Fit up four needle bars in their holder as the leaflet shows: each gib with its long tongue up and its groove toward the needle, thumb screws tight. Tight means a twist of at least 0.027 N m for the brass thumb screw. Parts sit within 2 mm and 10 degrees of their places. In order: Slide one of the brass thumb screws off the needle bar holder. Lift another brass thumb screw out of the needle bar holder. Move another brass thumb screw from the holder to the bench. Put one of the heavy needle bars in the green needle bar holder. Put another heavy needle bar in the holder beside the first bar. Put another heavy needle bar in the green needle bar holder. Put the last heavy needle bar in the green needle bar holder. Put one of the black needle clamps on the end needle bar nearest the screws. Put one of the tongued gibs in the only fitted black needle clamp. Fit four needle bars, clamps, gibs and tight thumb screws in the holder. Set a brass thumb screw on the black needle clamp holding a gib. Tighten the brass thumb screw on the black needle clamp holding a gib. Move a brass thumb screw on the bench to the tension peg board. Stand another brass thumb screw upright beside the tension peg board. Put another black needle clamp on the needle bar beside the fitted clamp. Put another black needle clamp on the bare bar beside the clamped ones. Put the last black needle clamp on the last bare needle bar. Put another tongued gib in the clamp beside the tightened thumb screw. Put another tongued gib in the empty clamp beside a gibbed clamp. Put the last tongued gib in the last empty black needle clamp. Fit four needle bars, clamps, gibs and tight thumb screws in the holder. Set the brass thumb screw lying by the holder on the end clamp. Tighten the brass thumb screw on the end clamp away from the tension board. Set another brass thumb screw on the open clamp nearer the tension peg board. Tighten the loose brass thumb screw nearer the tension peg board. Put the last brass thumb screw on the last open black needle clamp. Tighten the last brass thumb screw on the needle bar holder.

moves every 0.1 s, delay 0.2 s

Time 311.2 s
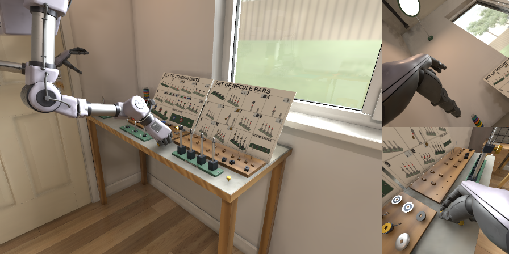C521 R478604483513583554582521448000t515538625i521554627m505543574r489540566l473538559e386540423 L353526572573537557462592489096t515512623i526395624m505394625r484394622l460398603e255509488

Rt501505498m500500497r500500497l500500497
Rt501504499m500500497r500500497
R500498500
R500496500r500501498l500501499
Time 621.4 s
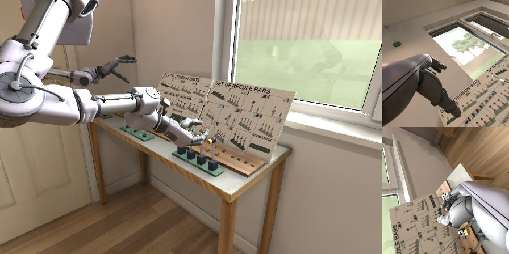C521 R514568430571500570545576454020t515529625i522565625m505564625r489540566l473537560e424523347 L426534547587537532461592501096t515512623i526395624m505394625r484394622l460398603e308516495

R490500490
R490500490
R492500493
R496500496
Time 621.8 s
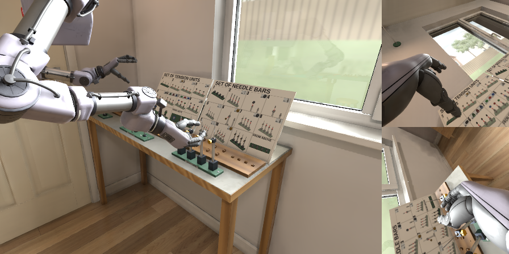C521 R511568427571500570545576454020t515529625i522565625m505564625r489540566l473537560e423519345 L426534547587537532461592501096t515512623i526395624m505394625r484394622l460398603e308516495

hold
hold
hold
R501499504496500496500
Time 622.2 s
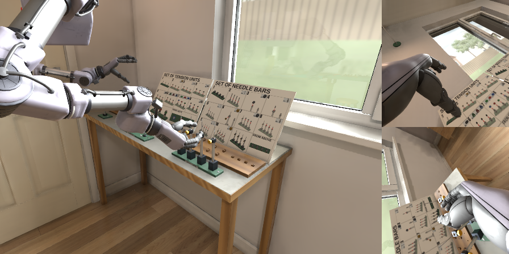C521 R509568425571500570545576454020t515529625i522565625m505564625r489540566l473537560e422517343 L426534547587537532461592501096t515512623i526395624m505394625r484394622l460398603e308516495

R504497508492500492500
R505496512490500490500
R507496512491500490500
R507498509494500494500
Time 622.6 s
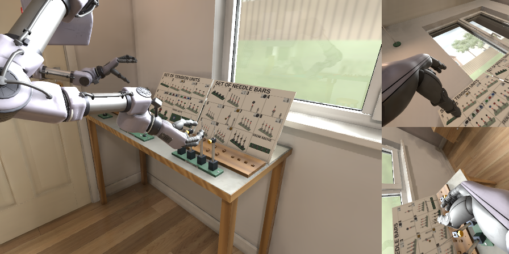C521 R510567427571500570551569449020t515529625i522565625m505564625r489540566l473537560e419520346 L426534547587537532461592501096t515512623i526395624m505394625r484394622l460398603e308516495

R506499506
R505500503
R504500501
R503500501
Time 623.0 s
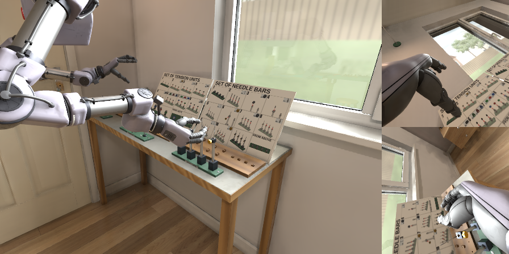C521 R513566430571500570555561444020t515529625i522565625m505564625r489540566l473537560e415527353 L426534547587537532461592501096t515512623i526395624m505394625r484394622l460398603e308516495

R503500500
hold
R502500500
hold
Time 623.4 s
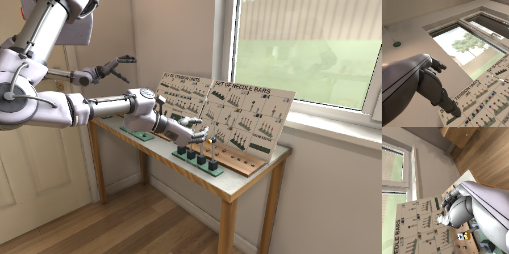C521 R514566431571500570555562444020t515529625i522565625m505564625r489540566l473537560e416527353 L426534547587537532461592501096t515512623i526395624m505394625r484394622l460398603e308516495

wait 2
R499500500
R498500500
R497500499
R496500498
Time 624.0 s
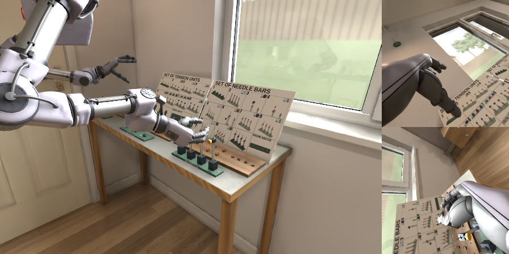C521 R514566431571500570555562444020t515529625i522565625m505564625r489540566l473537560e417527353 L426534547587537532461592501096t515512623i526395624m505394625r484394622l460398603e308516495

R492500494
R489500490
R488500489
R491500491
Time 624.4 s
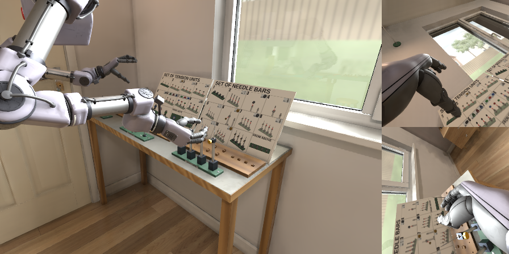C521 R512566430571500570555562444020t515529625i522565625m505564625r489540566l473537560e415526352 L426534547587537532461592501096t515512623i526395624m505394625r484394622l460398603e308516495

R495500495
hold
hold
hold
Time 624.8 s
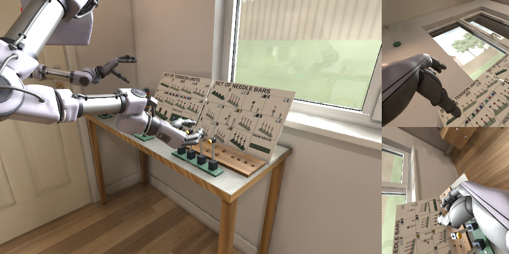C521 R508566426571500570555562444020t515529625i522565625m505564625r489540566l473537560e414522349 L426534547587537532461592501096t515512623i526395624m505394625r484394622l460398603e308516495

R503500504
R506501509
R509501512
R509501511
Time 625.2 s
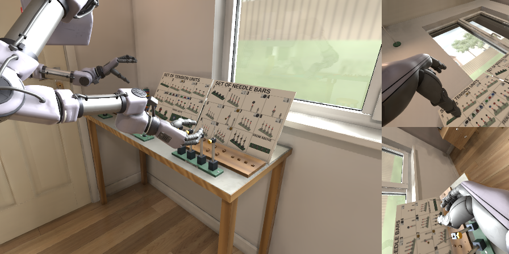C521 R509566427571500570555562444020t515529625i522565625m505564625r489540566l473537560e414523349 L426534546587537532461592501096t515512623i526395624m505394625r484394622l460398603e308516495

R508500508
R506500505
R504500502
R503500500
